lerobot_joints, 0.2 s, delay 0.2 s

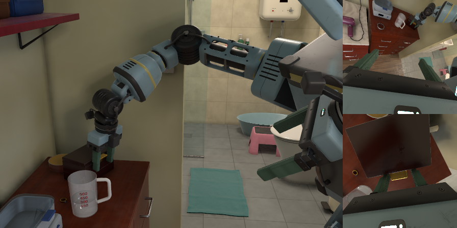R joints -38 129 32 78 -74 55 70, 566 -503 841, 9 -15 -99, -80 -60 2, 55. L joints 94 39 -36 138 83 -82 -132, 392 64 1108, 32 -71 -62, -73 -61 32, 110. Torso joints 395. Camera 765 470 1354, -38 -86 -34, -91 40 1
{"right_j1.pos": -37.5, "right_j2.pos": 129.4, "right_j3.pos": 32.0, "right_j4.pos": 77.8, "right_j5.pos": -74.1, "right_j6.pos": 55.1, "right_j7.pos": 70.3, "right_grip.pos": 50, "left_j1.pos": 93.7, "left_j2.pos": 39.4, "left_j3.pos": -36.4, "left_j4.pos": 138.2, "left_j5.pos": 83.4, "left_j6.pos": -81.7, "left_j7.pos": -132.2, "left_grip.pos": 100, "t1.pos": 395.3}

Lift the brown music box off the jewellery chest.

{"right_j1.pos": -37.7, "right_j2.pos": 129.3, "right_j3.pos": 32.0, "right_j4.pos": 77.6, "right_j5.pos": -74.1, "right_j6.pos": 55.0, "right_j7.pos": 70.1, "right_grip.pos": 14, "left_j1.pos": 93.7, "left_j2.pos": 39.4, "left_j3.pos": -36.4, "left_j4.pos": 138.2, "left_j5.pos": 83.4, "left_j6.pos": -81.7, "left_j7.pos": -132.3, "left_grip.pos": 100, "t1.pos": 395.3}
